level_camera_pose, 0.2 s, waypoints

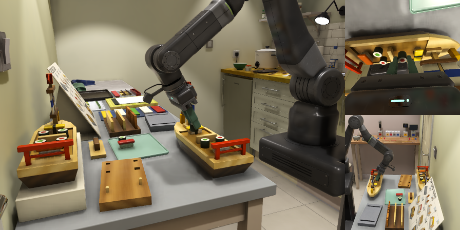R 61 236 816, 43 89 15, -33 0 94, 25. Base. Camera 337, -1 25 97, 100 3 0
R515559454543589515467500594025 B500500500

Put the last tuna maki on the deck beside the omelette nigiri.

R515563454543589515467500594025
